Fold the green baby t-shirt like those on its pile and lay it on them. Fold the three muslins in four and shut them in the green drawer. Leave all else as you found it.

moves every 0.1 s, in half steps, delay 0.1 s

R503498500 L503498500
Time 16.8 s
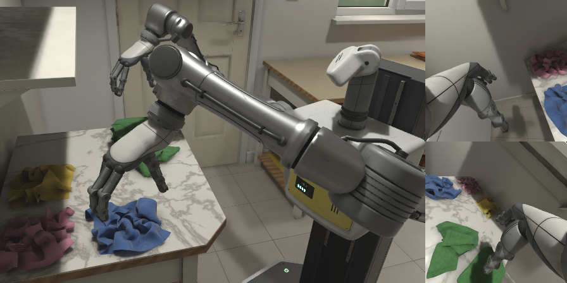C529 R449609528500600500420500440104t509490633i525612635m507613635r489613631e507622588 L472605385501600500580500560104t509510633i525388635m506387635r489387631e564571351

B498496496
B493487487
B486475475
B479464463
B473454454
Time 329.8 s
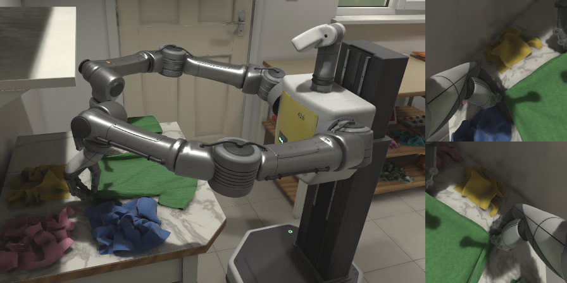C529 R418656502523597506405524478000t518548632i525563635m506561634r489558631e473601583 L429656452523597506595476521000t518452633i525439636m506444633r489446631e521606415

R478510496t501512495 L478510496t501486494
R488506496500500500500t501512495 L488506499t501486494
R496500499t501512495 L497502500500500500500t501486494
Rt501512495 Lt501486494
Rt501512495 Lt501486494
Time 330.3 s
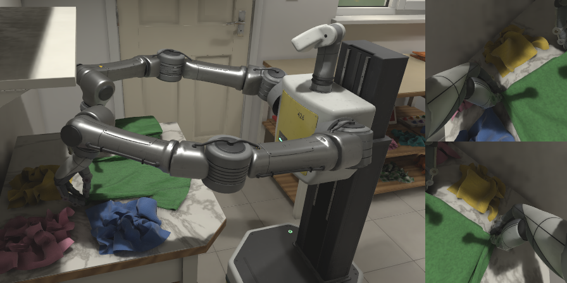C529 R413658501525597506406526478000t518548632i525563635m506561634r489558631e472604578 L425658451525597506594474521000t518452633i525439636m506444633r489446631e518608422

R503498500t501512495 L503496500499498502500t501486494
Rt501512495 Lt501486494
Rt501512495 Lt501486494
Rt501512495 Lt501486494
Rt501512495 Lt501486494
Rt501512495 Lt501486494m500501500
Rt501512495 L501498498t500491496i499510496m500500501r500499500
Rt501512495 L501498498499502502500t499500499i499505498m500497501r500496500
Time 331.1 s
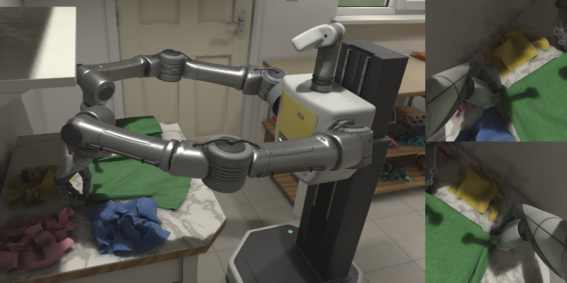C529 R413658501525597506406525478000t518548632i525563635m506561634r489558631e472604578 L425658451525597506594475522000t518452633i525439636m506444633r489446631e518608422

Rt501512495 Lt498510502i500498500m500492502r500492500
Rt501512495 L503496500499500504500t499508502i499500500m500495501r500494500
Rt501512495 Lt498511502i500496500m500494501r500493500
Rt501512495 L502496497t499504500i500498500m500499500r500497500
Rt501512495 L504496498499500502500t499504500i500495500m500496500r500495500
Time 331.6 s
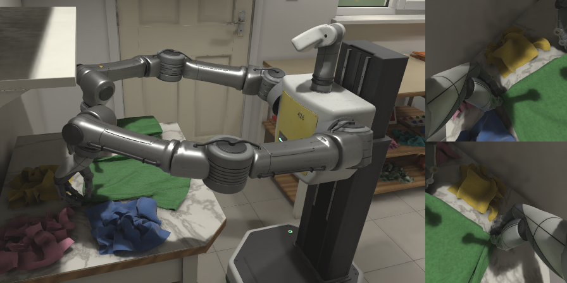C529 R413658501525597506406525478000t518548632i525563635m506561634r489558631e472604578 L425658450523597505595477522009t516463635i525438635m506437635r489437631e518608421

Rt501512495 L503494500499500504500t500500499i500499500m500499500r500499500
Rt501512495 L504492501499502504500t499503500i500496500m500496500r500496500
Rt501512495 L504490501499502504500t500501500i500499500m500498500r500499500
Rt501512495 L506480502499504504500t499505500i500495500m500495500r500495500
Rt501512495 L508470503498504506500t500502500i500498500m500498500r500499500
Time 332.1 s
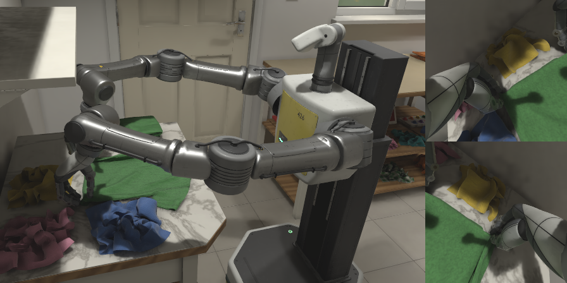C529 R413658501525597506406525478000t518548632i525563635m506561634r489558631e472604578 L425656450520598504596480521016t516465634i525433635m506433635r489433631e519607419

Rt501512495 L509460504500504507500t499504500i500495500m500496500r500496500
Rt501512495 L511458506500504507500t500502500i500499500m500499500r500498500
Rt501512495 L514462505501508506500t499505500i500496500m500495500r500495500
Rt501512495 L516468509501512506500t499507500i500493500m500493500r500493500
Rt501512495 L526474522500518507500t499508500i500491500m500491500r500492500
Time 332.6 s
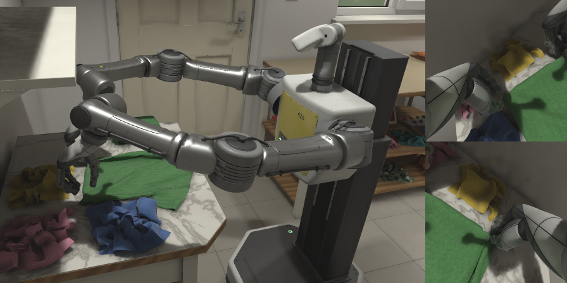C529 R413658501525597506406525478000t518548632i525563635m506561634r489558631e472604578 L427647451514599502598485515027t515471634i525428635m506428635r489427631e522603416

Rt501512495 L537476534500522507500t499506500
Rt501512495 L551478552500524507500
Rt501512495 L560478563502524507500
Rt501512495 L567480577502526507500
Rt501512495 L572482583501526506500
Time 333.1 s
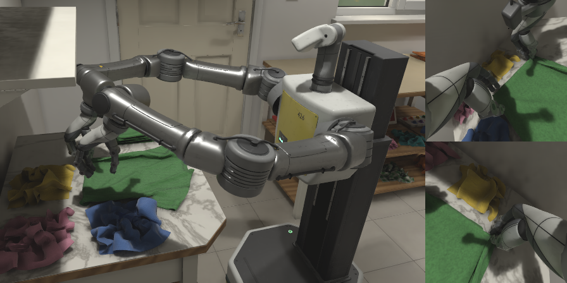C529 R413658501525597506406525478000t518548632i525563635m506561634r489558631e472604578 L439641465507600500600493493042t514478634i525420635m506420635r489420631e528600408

Rt501512495 L572486588501526506500
Rt501512495 L569488588501526506500
Rt501512495 L562492587502526507500
Rt501512495 L554494584502526507500
Rt501512495 L547500586504526505500
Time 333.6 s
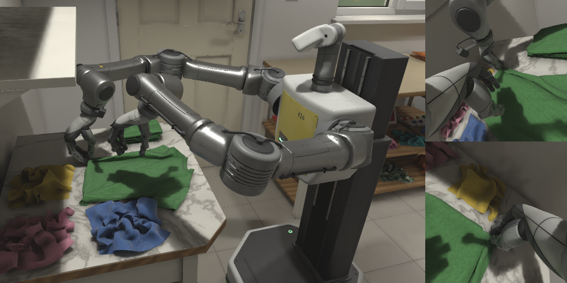C529 R413658501525597506406525478000t518548632i525563635m506561634r489558631e472604578 L454639485500600500596500473042t514478634i525420635m506420635r489420631e528599407

Rt501512495 L543504588504526505500
Rt501512495 L538508595505526504500
Rt501512495 L535510595504526505500
Rt501512495 L532514590504526505500
Rt501512495 L528516579504526505500
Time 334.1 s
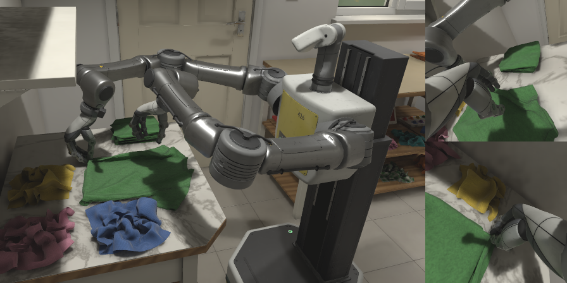C529 R413658501525597506406525478000t518548632i525563635m506561634r489558631e472604578 L464641509495600502587505451042t514478634i525420635m506420635r489420631e523600415

Rt501512495 L521518564505522504500
Rt501512495 L518520549503518502500
Rt501512495 L514524534502514501500
R503498500t501512495 L510526523502510501500
Rt501512495 L506520512502506501500
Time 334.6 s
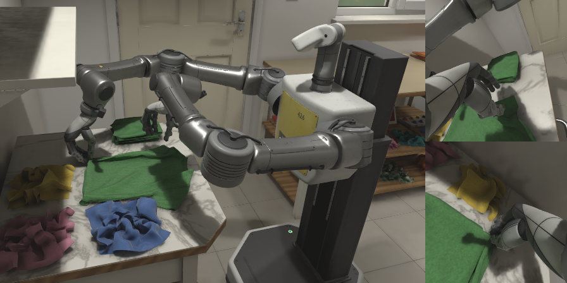C529 R413658501525597506406525478000t518548632i525563635m506561634r489558631e472604578 L468647523494600505578508437042t514478634i525420635m506420635r489420631e518605422

Rt501512495 L504514505500504500500
Rt501512495
Rt501512495
Rt501512495
Rt501512495
Rt501512495
Rt501512495 L504506501502502501500
Rt501512495 L503514502502506501500
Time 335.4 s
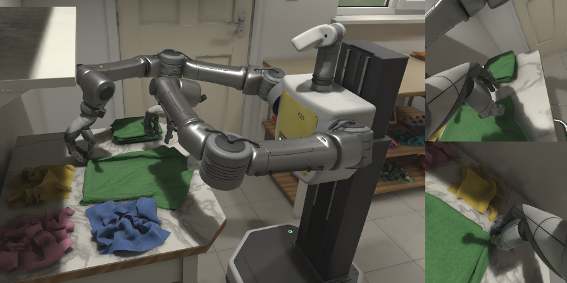C529 R413658501525597506406525478000t518548632i525563635m506561634r489558631e472604578 L468649524494600505576508435042t514478634i525420635m506420635r489420631e517607423

Rt501512495 L504526505500510500500
Rt501512495 L504536508500512500500
Rt501512495 L502534507502510501500
Rt501512495 L502524504502508501500
Rt501512495
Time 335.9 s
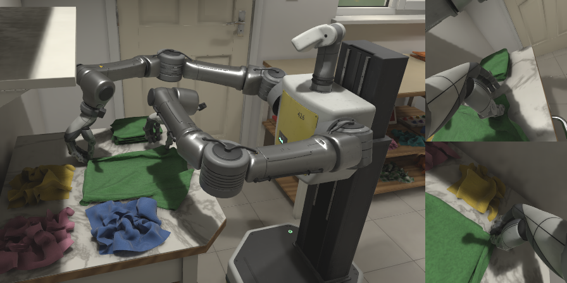C529 R413658501525597506406525478000t518548632i525563635m506561634r489558631e472604578 L468657526494600507570509429042t514478634i525420635m506420635r489420631e517614423

Rt501512495 L502502501
Rt501512495 L502498501
Rt501512495
Rt501512495
Rt501512495 L503500500
Rt501512495 L503502500
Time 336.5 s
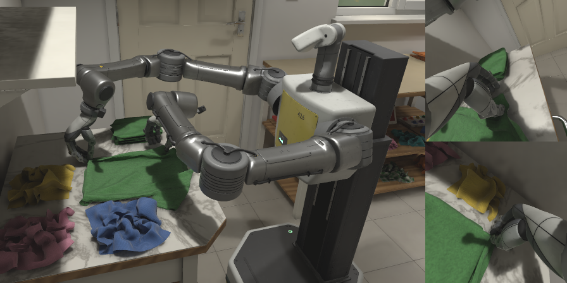C529 R413658501525597506406525478000t518548632i525563635m506561634r489558631e472604578 L469658526494600507569509428042t514478634i525420635m506420635r489420631e517614423

Rt501512495 L503504500
Rt501512495 L501504498
Rt501512495 L501504498
Rt501512495 L503504500
Rt501512495 L503504500
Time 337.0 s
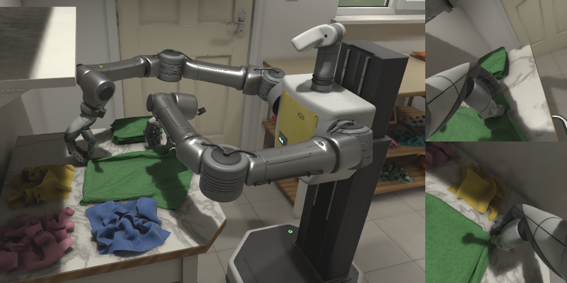C529 R413658501525597506406525478000t518548632i525563635m506561634r489558631e472604578 L468660526494600507569509428042t514478634i525420635m506420635r489420631e517615423

Rt501512495 L503504500t500498500i500501500m500501500r500501500
Rt501512495 Lt501496500i500504500m500504500r500504500
Rt501512495 Lt500495500i500502500m500501500r500505500
Rt501512495 L502504501t500499500r500501500
Rt501512495 Lm501500500r500501500
Rt501512495 Lt500494499i500504500m500503500r500503500
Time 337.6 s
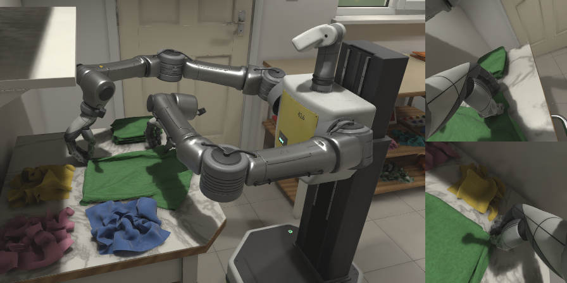C529 R413658501525597506406525478000t518548632i525563635m506561634r489558631e472604578 L469660527494600507569509428038t514476634i525422635m506422635r489424631e517615423

Rt501512495 Lt500500501i500501500m500501500r500501500
Rt501512495 Lt500499500
Rt501512495 Lt500494499i500503499m500502499r500502500
Rt501512495 Lt500499500i500503500m500503500
Rt501512495 Lt500497500i500504500m500504500
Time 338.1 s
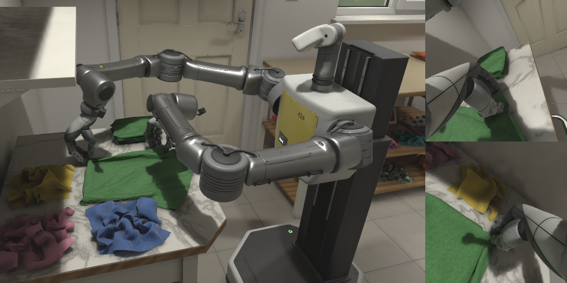C529 R413658501525597506406525478000t518548632i525563635m506561634r489558631e472604578 L469660527494600507569509428029t515471633i525427635m506425635r489427631e516615423

Rt501512495 Lm500504501
Rt501512495 Lt500497500m500501500r500503500
Rt501512495 Lt501489498i499506499m500502499r500504500
Rt501512495 Lt502481495i499510497m500504498
Rt501512495 Lt501483495i499510497m500505498r500503500
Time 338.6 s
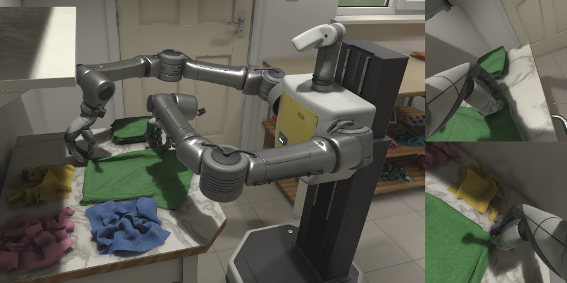C529 R413658501525597506406525478000t518548632i525563635m506561634r489558631e472604578 L469660527494600507569509428019t516465633i524431635m506428635r489431631e517615423

Rt501512495 L503502500t500489496i500507498m500505499r500503500
Rt501512495 Lt499494498
Rt501512495 L501502498t499495498i500504499m500503500r500502500
Rt501512495 L501502498t499495499r500502500
Rt501512495 L503504500t499496499i499504499r500502500
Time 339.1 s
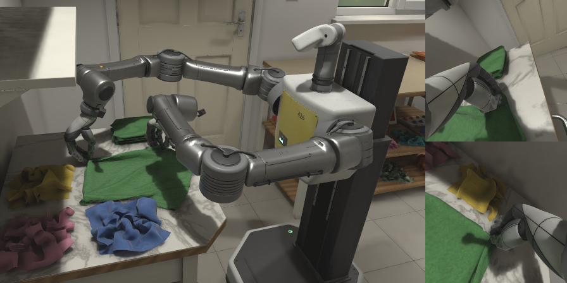C529 R413658501525597506406525478000t518548632i525563635m506561634r489558631e472604578 L468661527494600507569509428002t518454630i524437633m506434634r489434631e517616423

Rt501512495 L503504500t499498500i499504500m500501500r500502500
Rt501512495 Lt499500500i500503500
Rt501512495 Lt499502501i500502500r500502500
Rt501512495 Lt499501501m500501500
Rt501512495 Lt499495499i499506498m500503500
Rt501512495 L503504500t500492497i499507497m500503499
Rt501512495 Lt500492497i499508497m500504499r500501500
Rt501512495 Lt500492497
Rt501512495 Lt500492497
Rt501512495 Lt500492497
Rt501512495 L503502500t500492497r500501500
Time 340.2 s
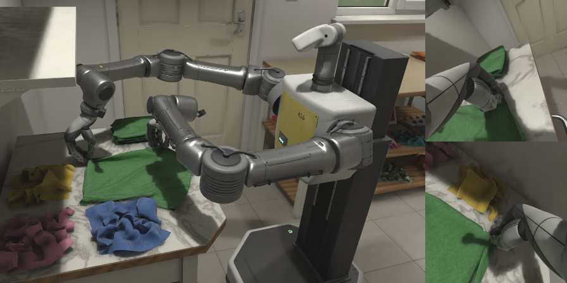C529 R413658501525597506406525478000t518548632i525563635m506561634r489558631e472604578 L468661527494600507569509428001t518453631i524437634m506436634r489439631e517616423

Rt501512495 Lt500492497
Rt501512495 Lt500492497i499509498
Rt501512495 Lt500492497
Rt501512495 Lt500491497m500504499
Rt501512495 L501504498t500491497i499509497r500501500
Rt501512495 Lt500490497
Rt501512495 Lt500490496m500504498
Rt501512495 Lt500490496i499510496m500505498r500501500
Rt501512495 Lt500490496
Rt501512495 L501502498t500490496
R503496500t501512495 L501498498t500490496
R503494500502502501500t501512495 L500490497503500502500t500490496
R504490498505502504500t501512495 L498480496506498502500t500490496
R505488496506500505500t501512495 L498470493506496502500t500490496
